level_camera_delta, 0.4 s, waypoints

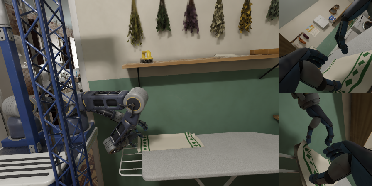R -54 540 890, 45 77 46, 54 -64 54, 58, tips 13 4 104, 18 75 105, 3 75 105, -10 75 102. L -18 519 971, 56 76 -32, -66 64 38, 57, tips 12 -5 104, 18 -74 105, 4 -75 105, -10 -75 102. Camera 1470, -2 24 97, 100 7 0

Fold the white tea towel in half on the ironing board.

R500500500500500500501t500500500i500500500m500499500r500500500 L529520480500500500501t500501500i500500500m500500500r500500500
